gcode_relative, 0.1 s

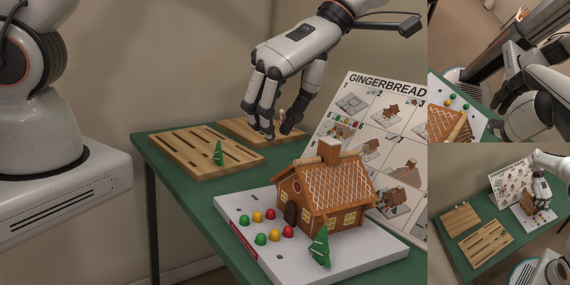R 349 -314 988, 9 18 -98, -88 48 1, 18, tips 22 47 176, 34 87 178, 9 86 178, -14 57 93, -30 55 85. Base. Camera -176 -561 1181, 75 55 -37, 60 -80 3

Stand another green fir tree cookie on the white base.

G91 G1 X10.9 Y20.9 Z-0.6 A-1.1 B0.5 C0.4 S18.6
